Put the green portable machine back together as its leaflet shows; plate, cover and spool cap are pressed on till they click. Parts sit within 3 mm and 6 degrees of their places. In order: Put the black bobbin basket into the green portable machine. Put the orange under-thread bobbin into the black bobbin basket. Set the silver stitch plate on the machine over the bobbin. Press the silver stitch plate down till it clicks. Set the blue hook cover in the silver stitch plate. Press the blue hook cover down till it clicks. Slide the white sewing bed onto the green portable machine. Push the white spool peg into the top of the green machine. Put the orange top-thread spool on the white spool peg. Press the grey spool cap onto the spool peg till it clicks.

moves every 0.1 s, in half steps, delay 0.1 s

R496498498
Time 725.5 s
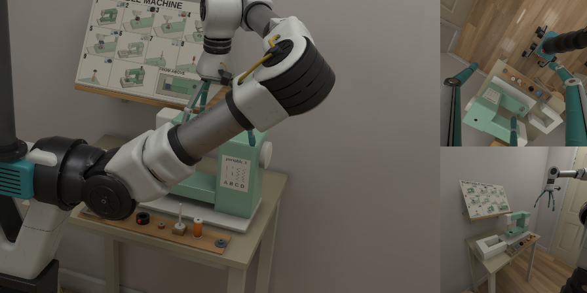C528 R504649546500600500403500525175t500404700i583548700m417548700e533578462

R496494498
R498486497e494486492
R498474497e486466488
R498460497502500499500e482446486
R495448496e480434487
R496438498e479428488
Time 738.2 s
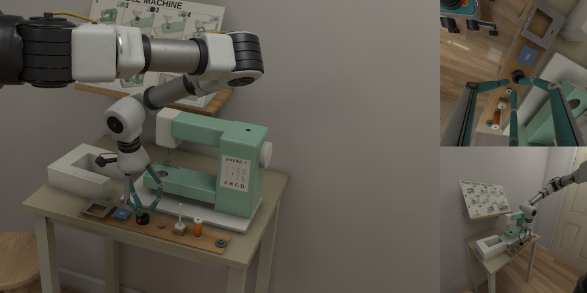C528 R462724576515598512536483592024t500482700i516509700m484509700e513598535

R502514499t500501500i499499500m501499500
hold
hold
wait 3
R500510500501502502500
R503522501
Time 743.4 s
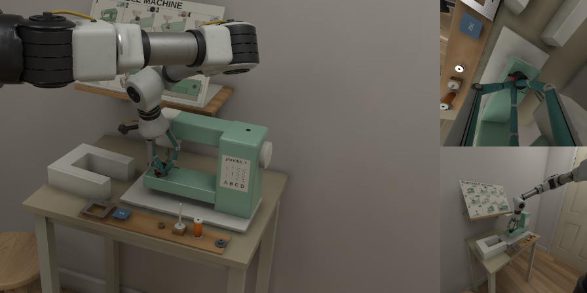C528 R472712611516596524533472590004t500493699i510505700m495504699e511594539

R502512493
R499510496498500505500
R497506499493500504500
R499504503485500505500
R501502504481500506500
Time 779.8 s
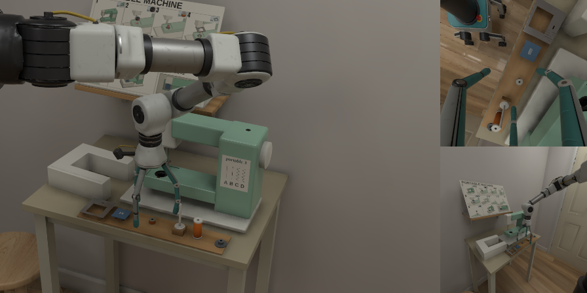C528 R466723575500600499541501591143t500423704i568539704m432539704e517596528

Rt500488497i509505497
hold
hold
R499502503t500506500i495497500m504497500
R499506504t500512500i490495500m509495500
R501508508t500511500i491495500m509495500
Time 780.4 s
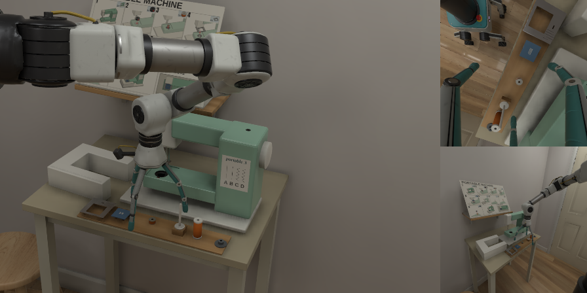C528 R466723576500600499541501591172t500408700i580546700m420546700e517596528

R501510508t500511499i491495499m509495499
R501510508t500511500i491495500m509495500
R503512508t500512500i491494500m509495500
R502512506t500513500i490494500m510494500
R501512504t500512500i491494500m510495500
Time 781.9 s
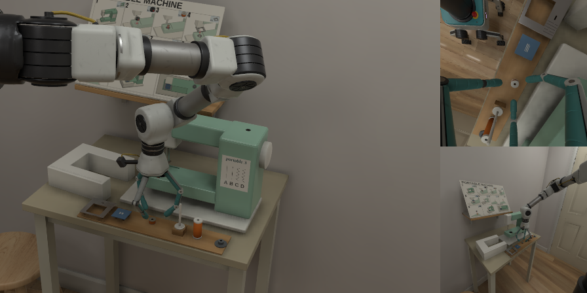C528 R467731579500600499541501591054t500469673i530517684m470518685e514599532

R497510497t500509498i491495489m509495488
R497508499i492496497m508495497
R499510498t500504499i498499499m502499499
R499510498t500505498i496498498m504498498
R499510496t500501500i499500500m501500500
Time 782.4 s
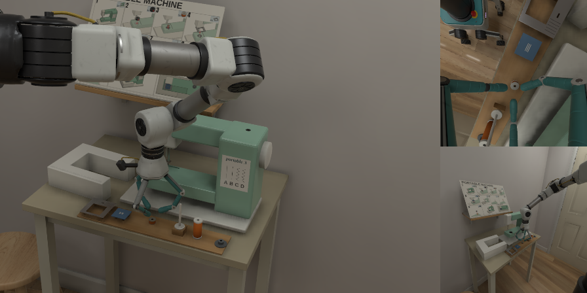C528 R467734579500600499541501591030t500481667i519511667m480511667e513600533

R497508497t500501499i496498499m504498499
Rt500497501i500500501m501499501
hold
Ri501500501
hold
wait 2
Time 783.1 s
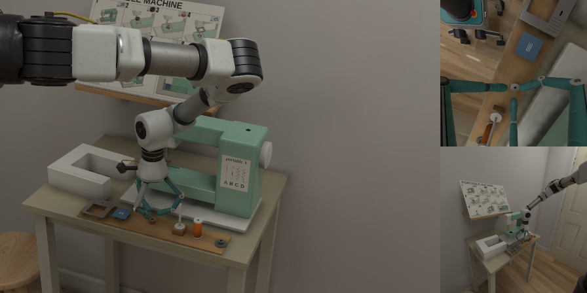C528 R467735579500600499541501591027t500480667i518510667m483510667e513601534

hold
R498506501503500501500
R499516503
R499522503
R499522503502502499500e491510511
R498518501e493504511
R497514499
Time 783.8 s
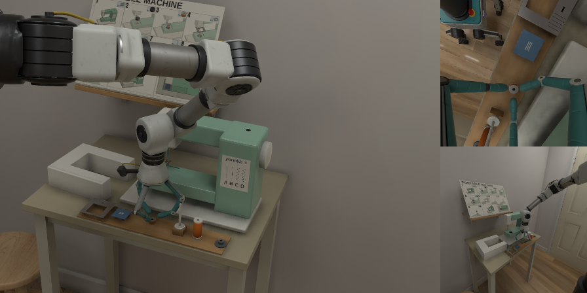C528 R467739580500600500541500591027t500480667i518510667m483510667e512603535

hold
hold
hold
Rt500502500i498499500m502499500
Rt500508500i493496500m507496500
Rt500501500i499500500m501500500
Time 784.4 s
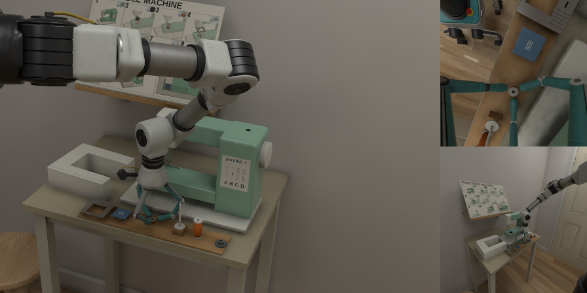C528 R467741580500600501542499591026t500481667i517510667m483510667e511603537

Rt500503498i496498498m504498498
Rt500501499i499499499m501499499
Rt500505498i495497498m505497498
hold
Rt500503499m503498499
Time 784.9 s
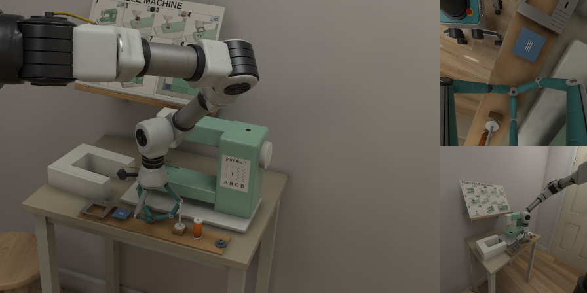C528 R467741580500600501541499591015t500486666i513507666m488507666e511603537

Rm503498499
hold
hold
R499494498t500502500
R499490498
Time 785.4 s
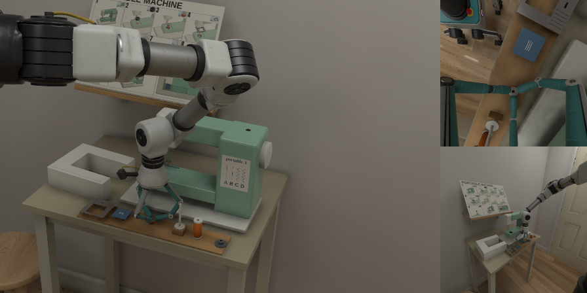C528 R467740580500600501542499591014t500488665i512507666m488507666e511603536

R497486499
R497484499
R497486499
hold
hold
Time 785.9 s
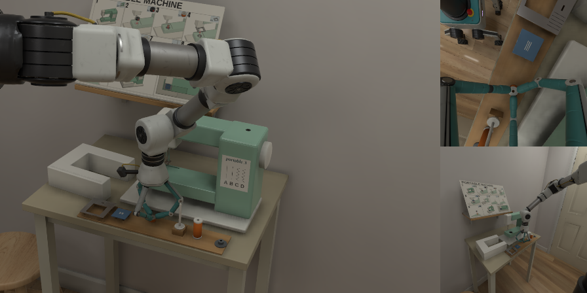C528 R467738580500600501542499591013t500488666i512507666m488506666e512602536

hold
hold
R497484499
R497468503
R498452524506500498500
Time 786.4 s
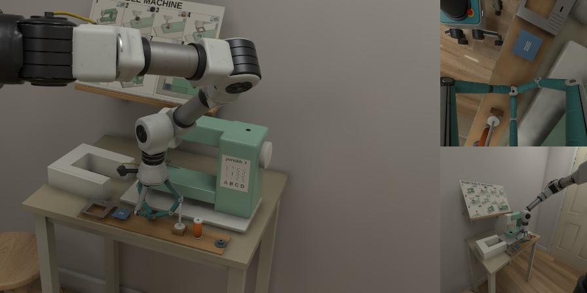C528 R467737580500600501542499591013t500488666i512507666m488506666e512602535

R495442546509500497500
R496434573515500495500
R493426591519500494500
R494426599521500493500t500503498i497498499
R496432599521500493500m503499499
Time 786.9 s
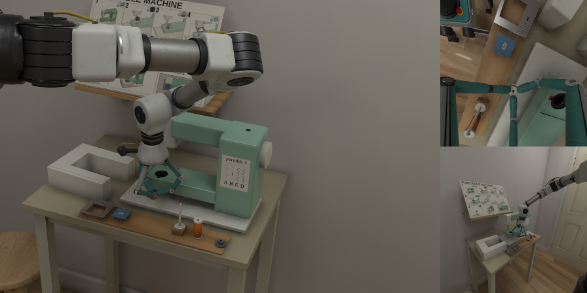C528 R467725593503600509541490591013t500488666i512507666m488506666e513598535

R505454595517500494500
R513478587e483496529
R514494571e481502530
R514502552e483504525
R508502529
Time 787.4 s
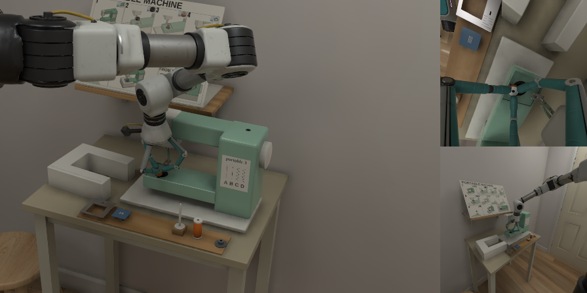C528 R469719612505598518541482589013t500488666i512507667m489507667e510596540

R502500512502500499500
hold
R497496499
hold
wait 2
R500504500
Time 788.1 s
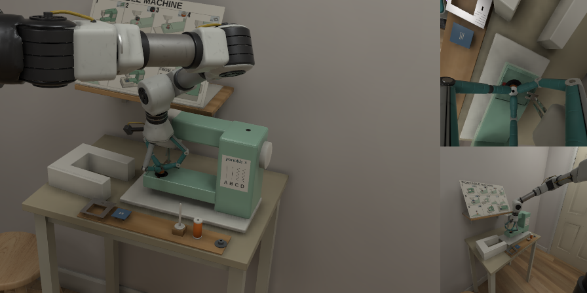C528 R470719615506598518541481589013t500488665i512507667m489507667e509596542

R499510503
R499514503498500501500
R497512499
R499510496
R499508496
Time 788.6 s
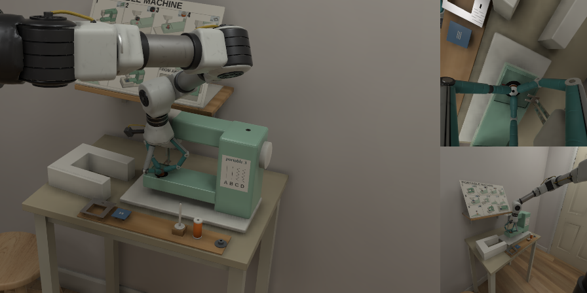C528 R470722615505598517541482590013t500488665i512507667m489507667e508597543

R499506496
R497506499
R497504499
hold
hold
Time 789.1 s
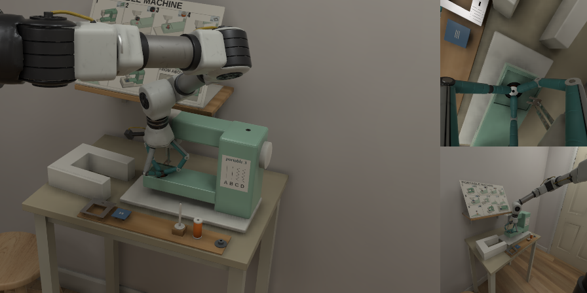C528 R470723615505598517541482589013t500488665i512507667m489507667e507598544

Rt500501500i496498498m504497498
Rt500500501m504498498
hold
hold
Rt500499501i497499499m503498499
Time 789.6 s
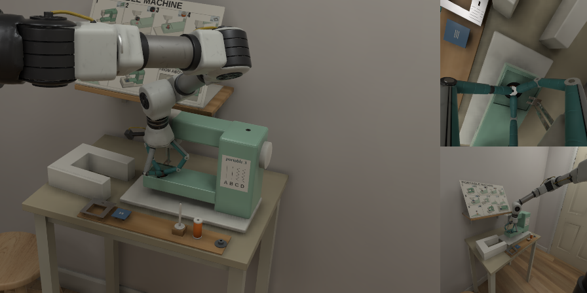C528 R470723616505598517541482589011t500490665i512506667m489506666e507598544

Rt500496502i500501500m499500500
Rt500493502i503502501m496502501
Rt500492502i504503501
Rt500494502m496502501
Rm498501500
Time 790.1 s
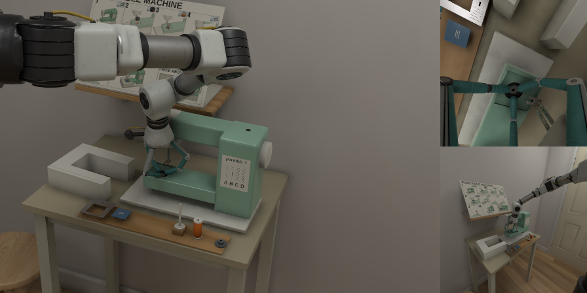C528 R470723615505598517541482590020t500485666i515508667m486508667e507598544

Rt500496502
hold
Rt500496502
Rt500496502
Rt500495502
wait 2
R495488491
R492478484
R481472470500498500500t500496502
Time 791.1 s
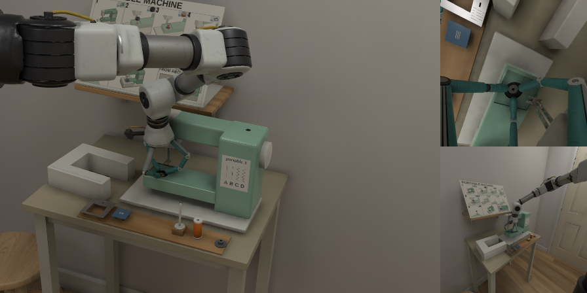C528 R470723615505598517541482590024t500481667i516509668m484509667e507598544

R469470458t500499501
R448472440498498501500t500502499
R434474423496498499500t500503499
R430478418494498500500t500503499
R435480423
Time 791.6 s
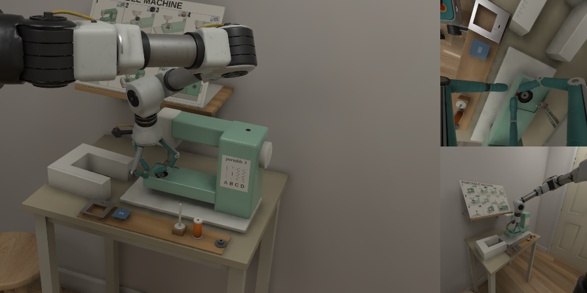C528 R461717604505599516540483590024t500481668i516509668m484509667e510596541

R448484442496498501500
R465488459
R480492477
R489496487
hold
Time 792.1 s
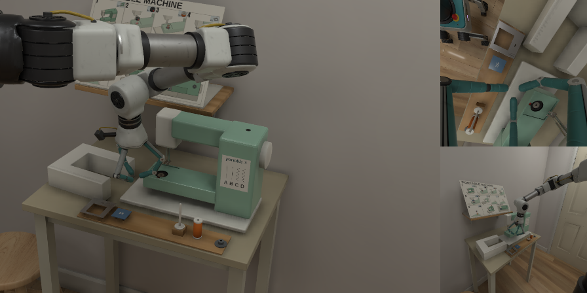C528 R453715595504599514539485591023t500482668i516509668m484509667e510595540

hold
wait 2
Rt500497504i502501504m498502504
Rt500480519i516509519m484509519
Rt500452530i540523530m460523531
Rt500436525i551529526m449529526
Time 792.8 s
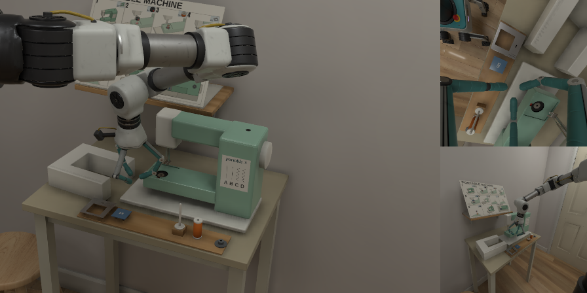C528 R453715594504599514539486591035t500475675i520512675m479512675e510595540

Rt500448511i543525512m457525512
Ri528516501m472516501
Rt500490499i514508499
hold
Rm499501500
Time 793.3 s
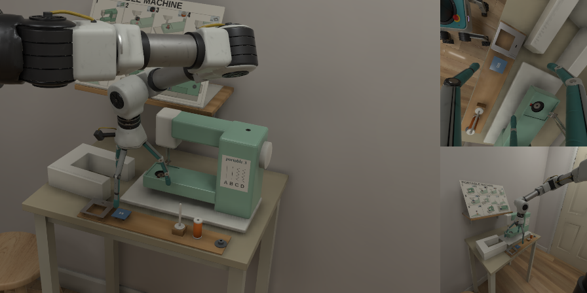C528 R453715594504599514539486591175t500405700i582547700m418547700e510595540

R492496496498500501500t500506500i494497500m505497500
R480494490t500512500i489494500m510494500e493494511
R458490483496498499500t500511500m510494500e489496518
R436488473494496500500t500511500i491495500m510495500e479500531
R421494466492496501500t500511500i490494500m510495500
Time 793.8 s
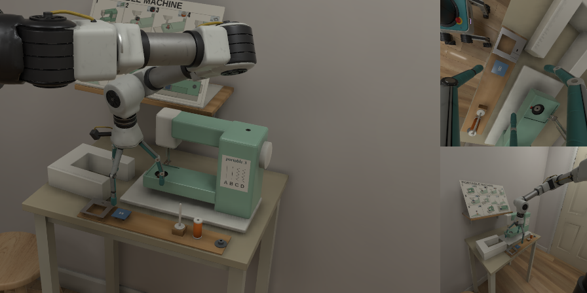C528 R449715593504599512538487591155t500416700i573542700m427542700e509595542

R411504463492496501500t500511500i490494500m510495500
R411520463490494501500t500511500i491495500m509494500
R414532464491494503500t500511500i490494500m510494500
R424542469492496503500t500511500i490494500m510494500
R438548475494498502500t500511500i490494500m510494500
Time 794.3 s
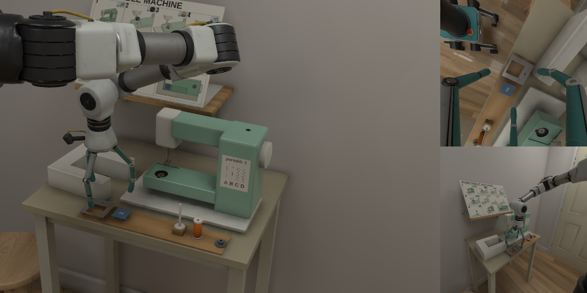C528 R432718586502600506535494593118t500435700i557533700m443533700e501598551

R458546483496498501500t500511500i490494500m510494500
R477538489t500503500i496498500m504498500
R489528493t500508499i490494499m510494499
Rt500502500i498499500m502499500
Rt500505500i495497500m505497500
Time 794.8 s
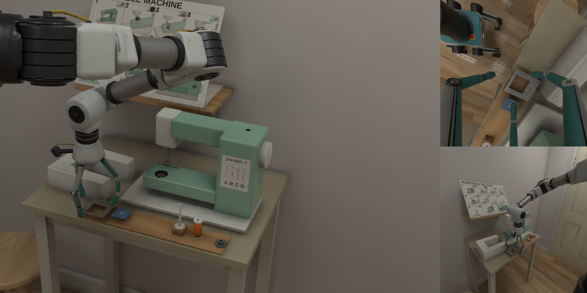C528 R425726583501600504534496594089t500448699i544525699m457525699e495605556

Rt500499500i502501500m497502500
Rm498501500
hold
Ri501501500
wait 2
R498506501
R498516501
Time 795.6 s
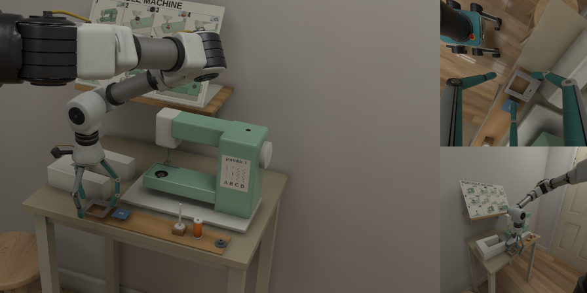C528 R425727583501600504534496594090t500448699i545526699m455526699e494605556

R498526501
R500528500
R500524500500502500500
R500518500
R497512499
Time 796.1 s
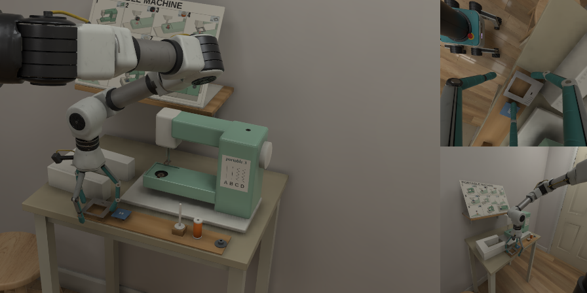C528 R425732583501600504534496594090t500448699i545526699m455526699e493608557

hold
hold
Rt500503500i498498500m502499500
Rt500509500i493496500m507496500
Rt500512500i490494500m510494500
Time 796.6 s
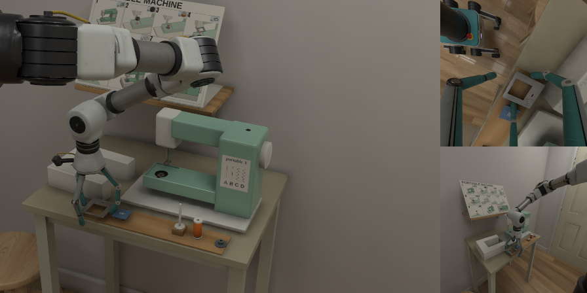C528 R425733583501600504535496594088t500450699i544525699m456525699e492609557

Rt500512500i489494500m499500500
Rt500512500i500501500m499502500
Rt500512500
Rt500512500m501501500
Rt500512500
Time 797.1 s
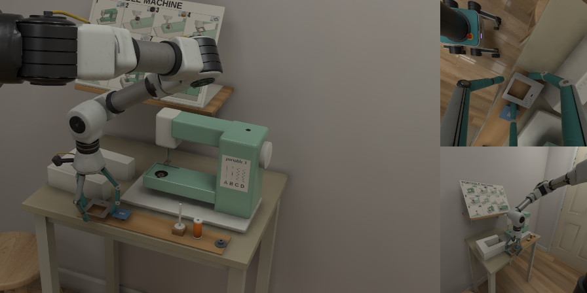C528 R425733583501600504535496594073t500470699i541523700m456525700e492609557

Rt500512500
Rt500511500
Rt500500499i494497499m506497499
Rt500501498i488493499m512494499
Rt500504497i484491498m516491498
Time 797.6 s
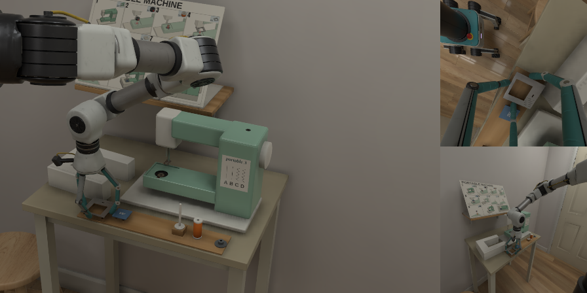C528 R425733583501600504535496594063t500483699i541523699m457524699e492609557

hold
Ri486495498
Rm515495498
hold
Rt500504499
Ri485495498
R499490496
R502476495i485496498e511482496
R518462492
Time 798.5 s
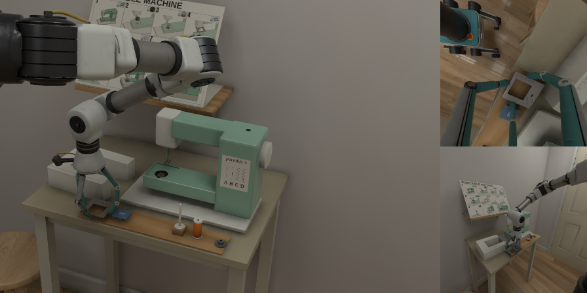C528 R425733583501600504535496594059t500484698i540520699m458522699e493609557

R543452483
R572444482m515496499
R596438484
R610434500
R615438522m515495498
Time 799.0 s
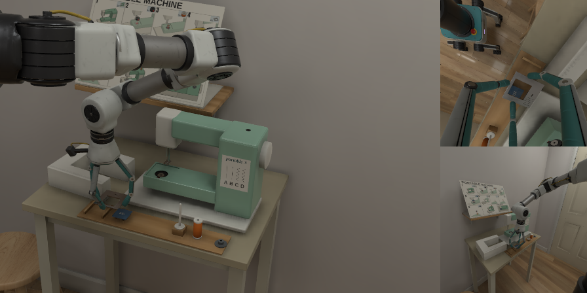C528 R438723581501600504535496594060t500484698i539520699m457522699e502601550

R610442543
R604450557
R589462569
R568478576e502486499
R549490582m515496498
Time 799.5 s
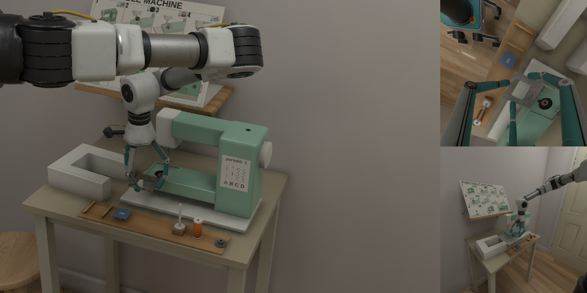C528 R459713591501600503535497594059t500484698i539520699m458522699e513594536

R536498587t500503499
R529502579
R521502562i485496498
R512500540
R505498520
